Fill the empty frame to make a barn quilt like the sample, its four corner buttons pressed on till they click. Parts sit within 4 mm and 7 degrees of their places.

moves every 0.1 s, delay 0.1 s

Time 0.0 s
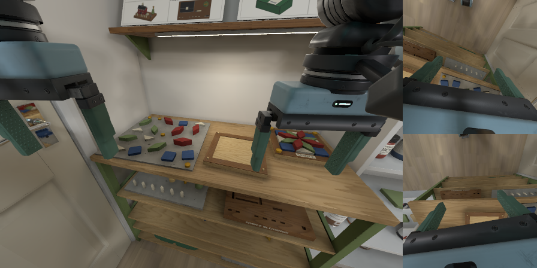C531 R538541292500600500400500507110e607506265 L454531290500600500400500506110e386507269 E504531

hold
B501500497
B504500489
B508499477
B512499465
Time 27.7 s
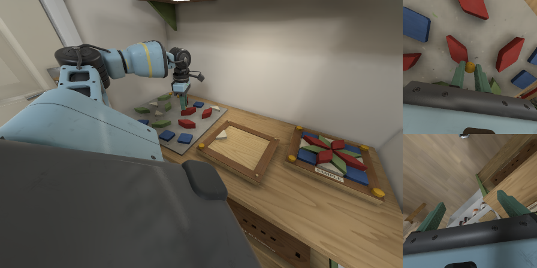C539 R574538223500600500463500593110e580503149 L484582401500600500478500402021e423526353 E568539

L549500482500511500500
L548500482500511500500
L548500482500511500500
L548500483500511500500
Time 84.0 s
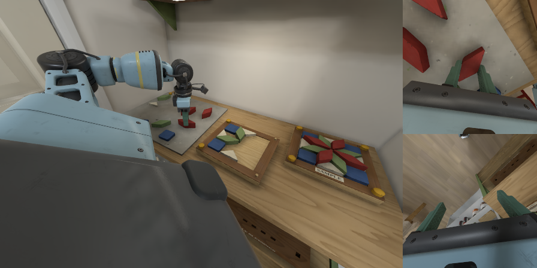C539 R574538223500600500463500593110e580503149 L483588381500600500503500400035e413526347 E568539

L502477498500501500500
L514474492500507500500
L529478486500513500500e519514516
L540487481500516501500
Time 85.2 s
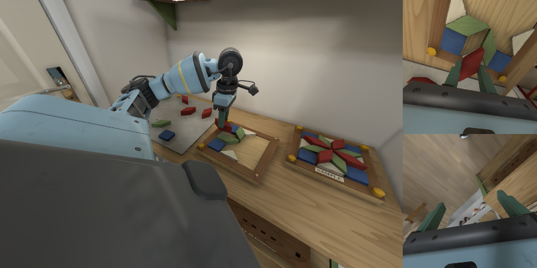C539 R574538223500600500463500593110e580503149 L525578361500600500450500413035e455551364 E568539

L514503493500510499500
L507502497500506499500
L502501499
hold
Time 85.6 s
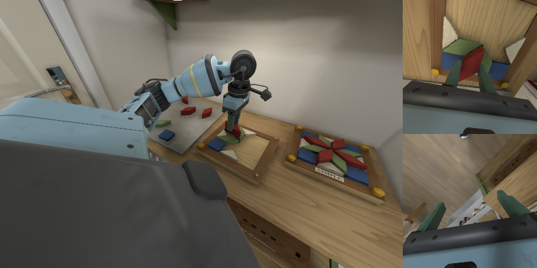C539 R574538223500600500463500593110e580503149 L531579358500600500439500421035e458551365 E568539

hold
L499501500
L499503500
L499507500
L500511500
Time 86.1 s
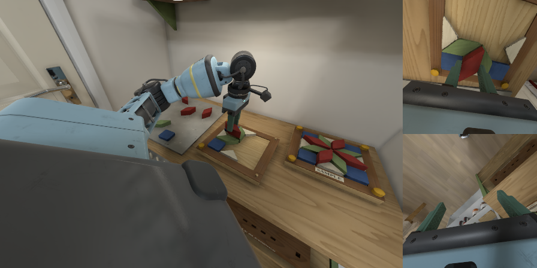C539 R574538223500600500463500593110e580503149 L530580358500600500439500421035e457551364 E568539

L500512500
L500512500
L500509500
L500505500
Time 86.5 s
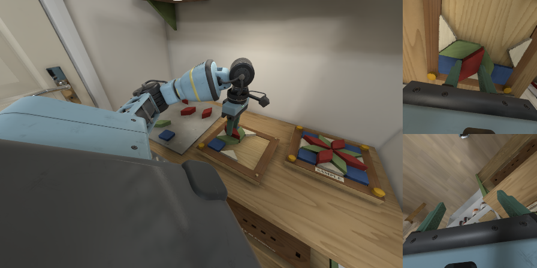C539 R574538223500600500463500593110e580503149 L530585358500600500439500421035e456552364 E568539

hold
hold
L500500500500500500510
hold
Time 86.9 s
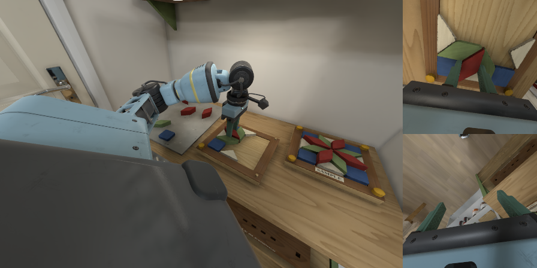C539 R574538223500600500463500593110e580503149 L530586358500600500439500421040e456552364 E568539

hold
hold
L499499500500500500519
L495491500
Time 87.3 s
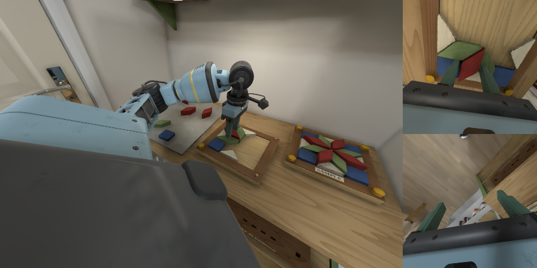C539 R574538223500600500463500593110e580503149 L530586358500600500439500421059e456552364 E568539

L489484501500498500500
L473487502500497500500
L457494503500497501500
L449498503
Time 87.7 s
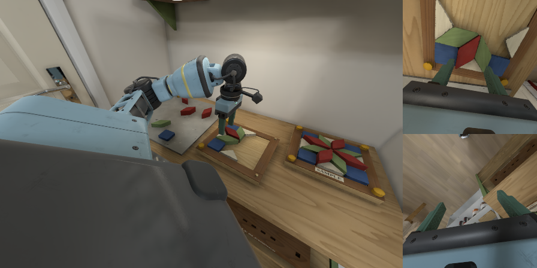C539 R574538223500600500463500593110e580503149 L519581359500600500442500419064e444546363 E568539

L449499503500498500500
L449500503500497500500
L449500503499497500500e446466469
L449500503499497500500
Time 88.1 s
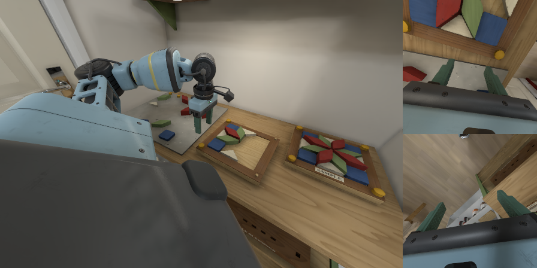C539 R574538223500600500463500593110e580503149 L497581360500600500445500417064e420530353 E568539

L450500504500497500500
L450500504
L450501503500498501500
L457503503500497500500e471493466
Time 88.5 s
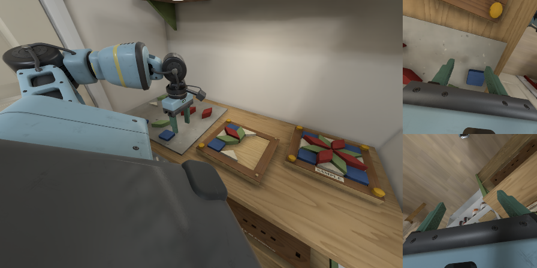C539 R574538223500600500463500593110e580503149 L475581362500600500448500415064e402521336 E568539

L465506503500497500500
L477508502
L487508501500498501500
L494505500
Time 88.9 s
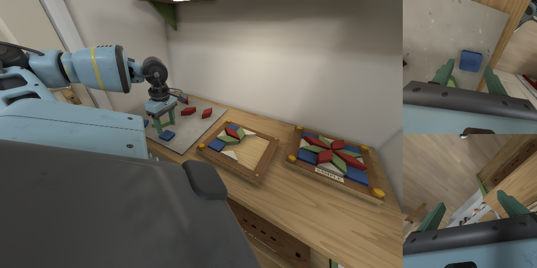C539 R574538223500600500463500593110e580503149 L465584363500600500450500413064e396520328 E568539

hold
hold
hold
L500509501
L500518501
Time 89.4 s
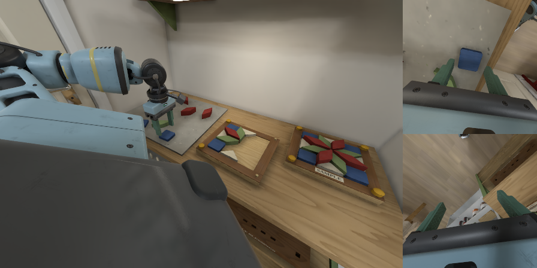C539 R574538223500600500463500593110e580503149 L464585363500600500451500413064e396520327 E568539

L500518500
L501513500
L501508500
L500505500
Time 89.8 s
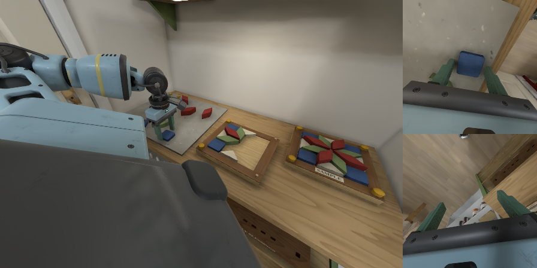C539 R574538223500600500463500593110e580503149 L464592363500600500451500413064e396521328 E568539

hold
hold
L500500500500500500460
L500500500500500500460
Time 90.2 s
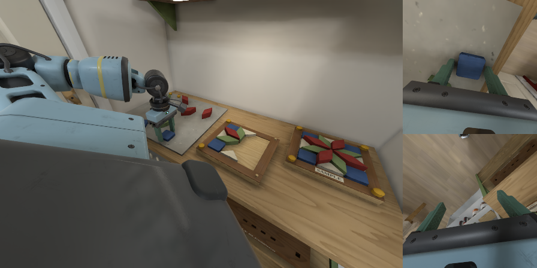C539 R574538223500600500463500593110e580503149 L464592363500600500451500413064e396521328 E568539

L500500500500500500460
L500500500500500500460
L500500500500500500490
L500500500500500500490
L500500500500500500490
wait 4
L500488500e498503498
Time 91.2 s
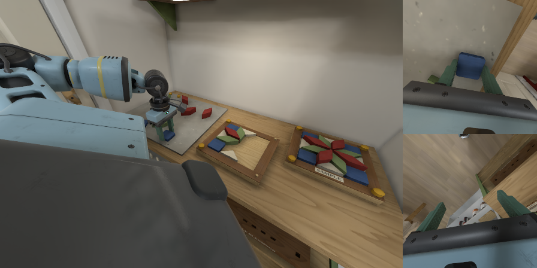C539 R574538223500600500463500593110e580503149 L464593363500600500451500413051e396521328 E568539

L502476499
L512471493500501500500
L525473487500502500500
L537483482499503500500
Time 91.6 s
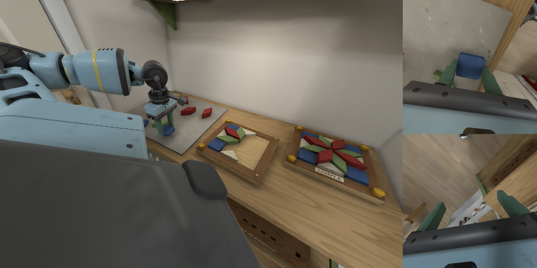C539 R574538223500600500463500593110e580503149 L468583361500600501451501413051e398520330 E568539

L545494479499502500500
L547500477500502500500
L547500477500502500500e538519540
L547500477500502500500e544527541
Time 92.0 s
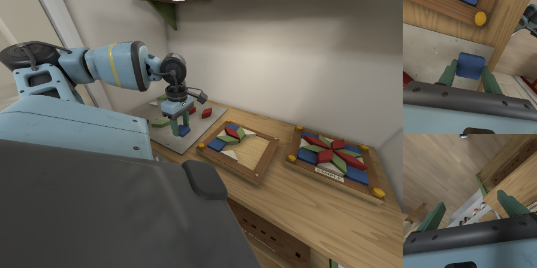C539 R574538223500600500463500593110e580503149 L486580352499600500448500415051e412525346 E568539

L547500477500502499500e551534539
L547501477500502499500
L548500478500502500500
L547501478499502500500
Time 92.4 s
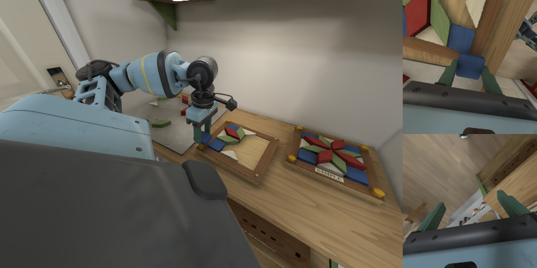C539 R574538223500600500463500593110e580503149 L504580343500600500445500416051e429536358 E568539

L547500477499503500500
L547501477e570527505
L546502477500502499500e560511500
L540506480500503499500e545499498
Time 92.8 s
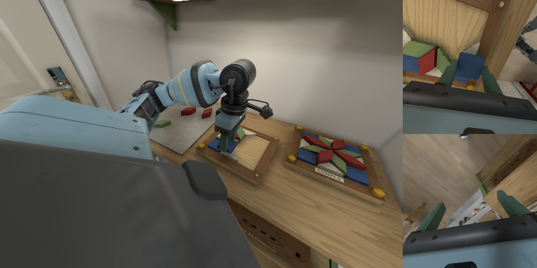C539 R574538223500600500463500593110e580503149 L527580332499600499443499418051e466553364 E568539

L531510485e531495497
L520512491500502499500e517496498
L511511495e507498499
L504507498500501500500e502500500
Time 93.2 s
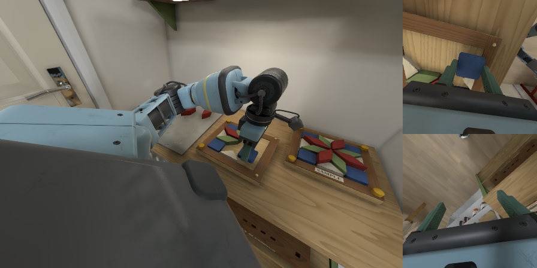C539 R574538223500600500463500593110e580503149 L539584326500600500440500420051e475552364 E568539

hold
hold
L500505500
L501509500
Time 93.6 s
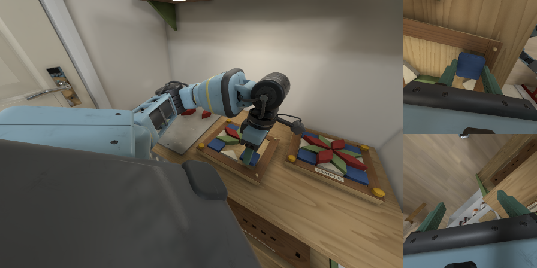C539 R574538223500600500463500593110e580503149 L540585326500600500439500420051e475552363 E568539

L501509500
L501507500
L500506499
L500504498
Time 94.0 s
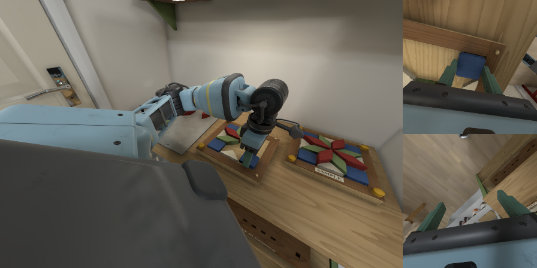C539 R574538223500600500463500593110e580503149 L540589326500600500439500420051e475553363 E568539

L500502498
hold
hold
L500500499499501500510
hold
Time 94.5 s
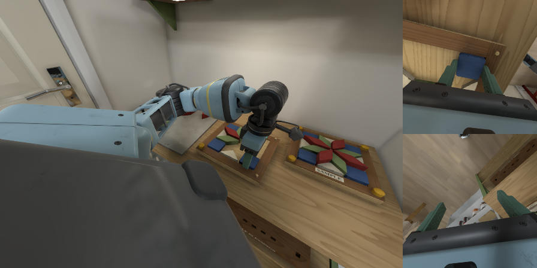C539 R574538223500600500463500593110e580503149 L540590326500600500439500420051e475553363 E568539

hold
hold
hold
hold
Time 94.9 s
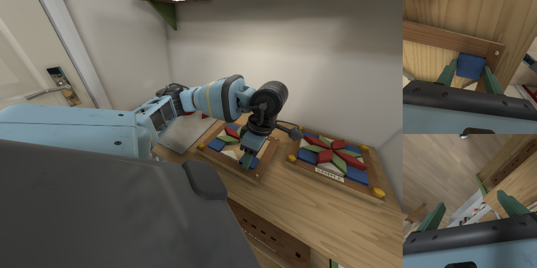C539 R574538223500600500463500593110e580503149 L540590325500600500439500421061e475553363 E568539

L500494500
L500482501
L491477506500498500500
L475480516500495500500
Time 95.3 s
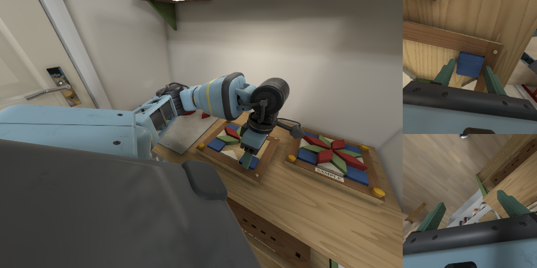C539 R574538223500600500463500593110e580503149 L540585326500600499439500421061e474551364 E568539

L462487525501493500500
L456495529500492500500
L454500530500492500489
L454500530500492500500
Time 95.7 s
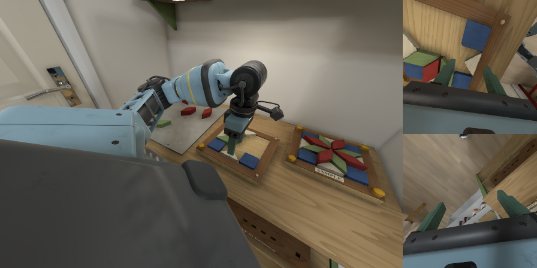C539 R574538223500600500463500593110e580503149 L526580335500600500446500416061e458548365 E568539

L454500530500493500500
L454500530500493500500
L454500530500492501500e444481476
L455500530500492501500e452485474
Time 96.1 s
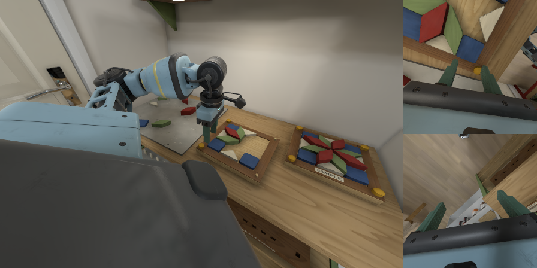C539 R574538223500600500463500593110e580503149 L503580349501600500458500409050e424537356 E568539

L455500530500493500500e455487471
L455500530500493500500e459488470
L454500530500492500500e466491471
L455499531501492500500
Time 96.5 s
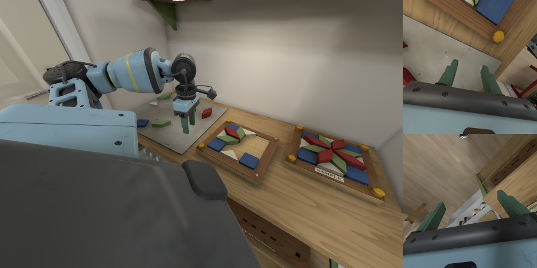C539 R574538223500600500463500593110e580503149 L484580362501600499468500405050e407532343 E568539

L455500531501492501500
L455500530500492501500
L458502528500492500500e485498482
L464504523500493500500e488501486
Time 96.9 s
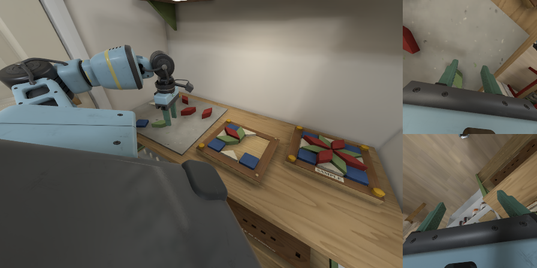C539 R574538223500600500463500593110e580503149 L464581375500600499480499402050e398530333 E568539

L474507517501494500500
L484508511501494500500
L492507506500496501500
L497503502500498501500
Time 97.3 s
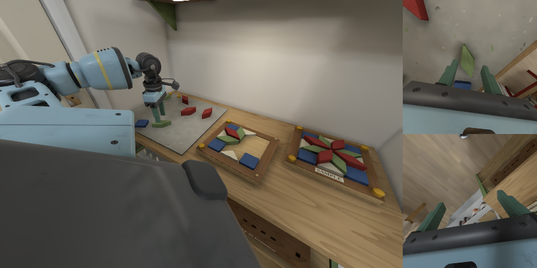C539 R574538223500600500463500593110e580503149 L455583382501600500488500401050e396530331 E568539

hold
L500500500
hold
L501505500
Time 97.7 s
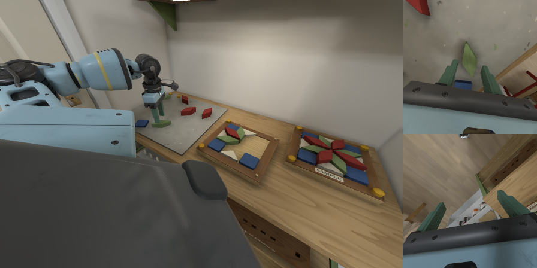C539 R574538223500600500463500593110e580503149 L454584382500600500490500401050e396530331 E568539

L501514500
L501517501
L501512501500499500500
L500505500
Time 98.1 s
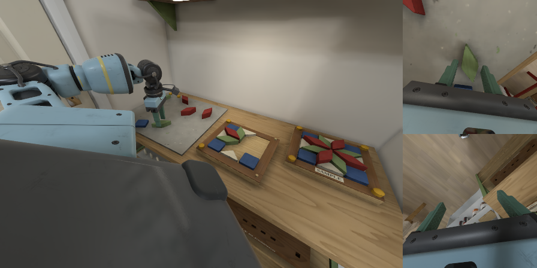C539 R574538223500600500463500593110e580503149 L454590382500600500490500400050e396530331 E568539

hold
hold
L500500500500500500460
L500500500500500500460
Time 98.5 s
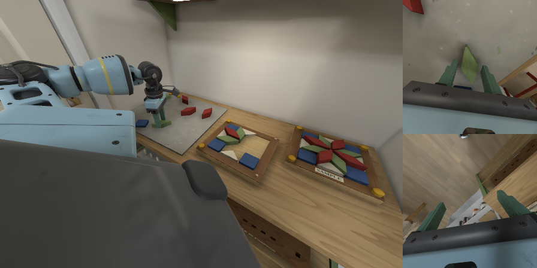C539 R574538223500600500463500593110e580503149 L454590382500600500491500400043e396530331 E568539

L500500500500500500460
L500500500500500500490
L500500500500500500490
L500500500500500500490
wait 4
L500488500e500502500
L503475499500499500500
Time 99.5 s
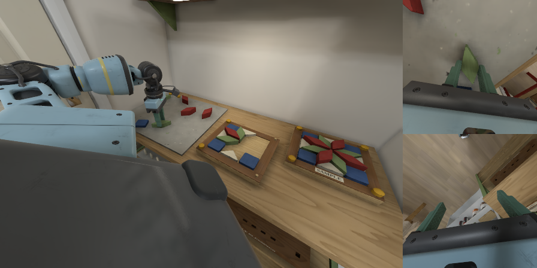C539 R574538223500600500463500593110e580503149 L454590382500600500490500400035e396530331 E568539

L515470491500494500500
L529474483500488500500
L540484477499485500500e514499517
L546495473499484500500e519502522
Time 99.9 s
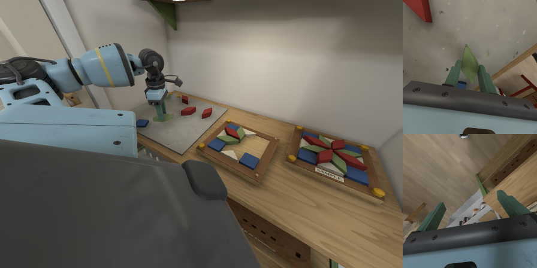C539 R574538223500600500463500593110e580503149 L462578378500600500503500400035e399529335 E568539

L548500472500484500500e522503524
L548500472500484499500e526506526
L549500472499484499500
L549501472499484500500
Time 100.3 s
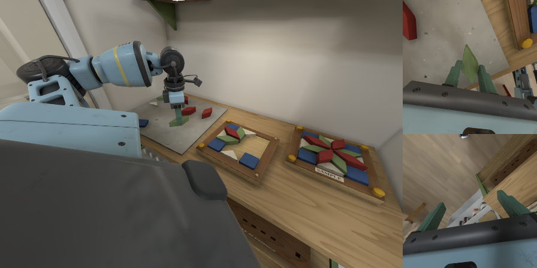C539 R574538223500600500463500593110e580503149 L483577366500600500526500403035e411531346 E568539

L548501472500484500500
L548500472500484499500
L548500473500484499500
L548500473500484500500
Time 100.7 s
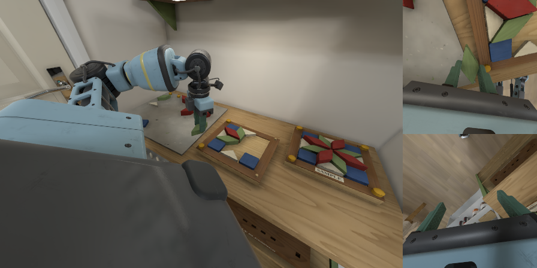C539 R574538223500600500463500593110e580503149 L504577353500600500548500412035e431539359 E568539

L549500472499484500500
L548500473499484500500e564523512
L542501476500484500500
L534502481500485499500
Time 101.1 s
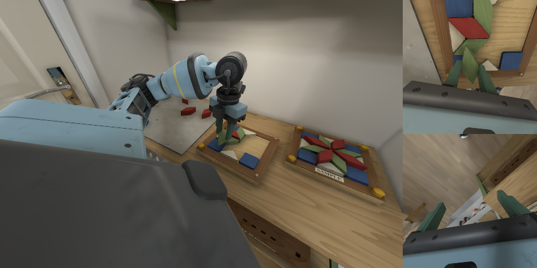C539 R574538223500600500463500593110e580503149 L525578342499600500567500426035e458549365 E568539

L523503487500487499500e526504500
L515503491500489500500e516498500
L507502496500494500500e507497500
L502501499
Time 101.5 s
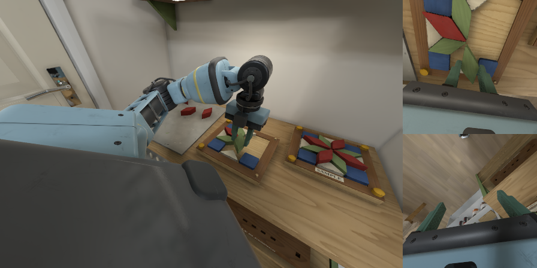C539 R574538223500600500463500593110e580503149 L534579336500600500579500439035e467549365 E568539

hold
hold
L500509500500499500500
L499516500
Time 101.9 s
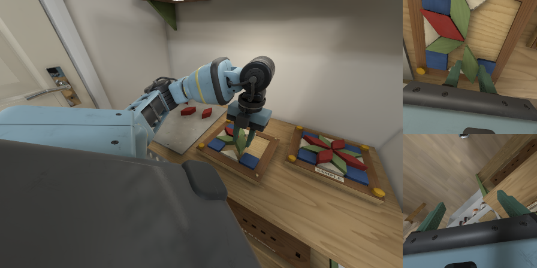C539 R574538223500600500463500593110e580503149 L534580336500600500580500440035e466550365 E568539

L499516500
L499511500
L500508500
L500507500
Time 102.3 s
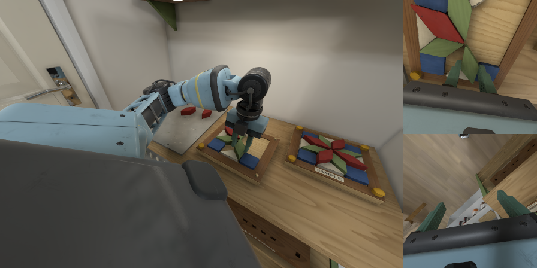C539 R574538223500600500463500593110e580503149 L534586336500600500580500440035e465551365 E568539

L500505499
L499504498
hold
L500501499
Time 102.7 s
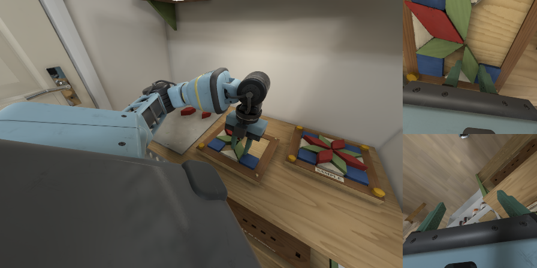C539 R574538223500600500463500593110e580503149 L534587336500600500580500440035e464552365 E568539

hold
hold
L500501500499500500510
hold
hold
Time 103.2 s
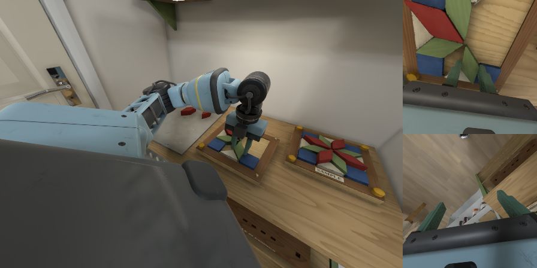C539 R574538223500600500463500593110e580503149 L534587336500600500580500440039e464552365 E568539

hold
L500494500500502500504
L499483501501506500500
L492480511501510499500
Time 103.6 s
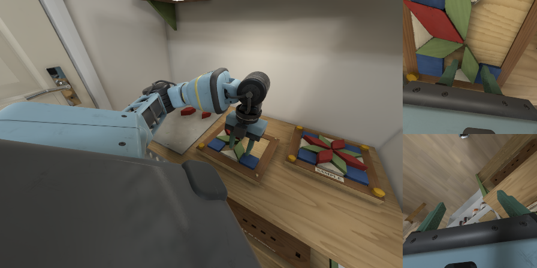C539 R574538223500600500463500593110e580503149 L534586336500600500578500438049e465551365 E568539

L481486528500511500500
L473493540500510500500
L470497544500510500500
L470499544500511500500
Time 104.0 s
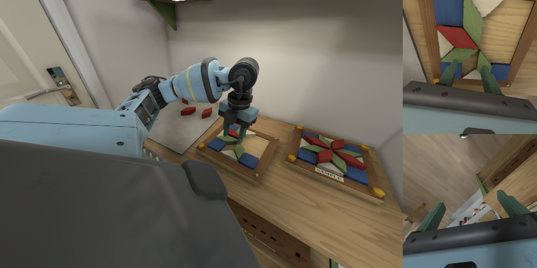C539 R574538223500600500463500593110e580503149 L527580346500600500569500428049e455548365 E568539

L471500544500511500500
L471500544501511500500
L470500544501511500500
L470500543500511500500
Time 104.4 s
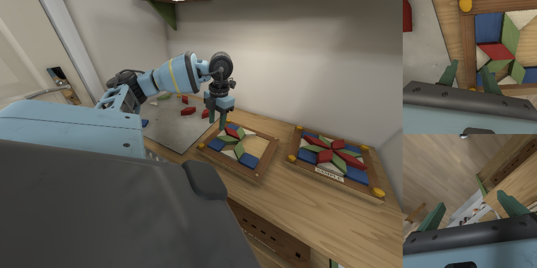C539 R574538223500600500463500593110e580503149 L512580368500600500555500417049e435541361 E568539

L471500543500511500500
L471500544501511500500
L471500544501511500500e487499495
L470500544501511500500e493500497
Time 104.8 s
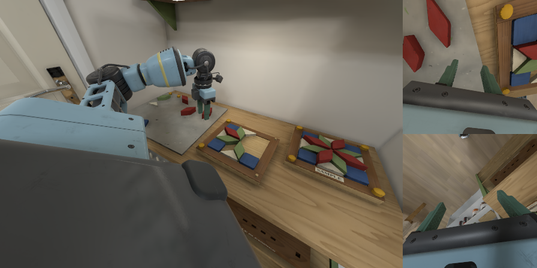C539 R574538223500600500463500593110e580503149 L499580386500600500541499409049e428538358 E568539

L471500544501511500500
L472502540501511501500
L477504534500511501500
L484506525500510500500
